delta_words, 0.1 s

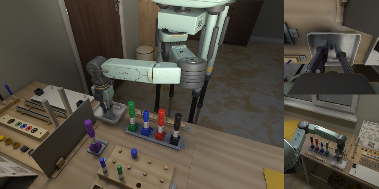R -185 575 604, 0 100 0, -92 0 38, 20. Base. Camera 1355, -1 62 79, 100 2 0

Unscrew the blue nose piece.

R up 10
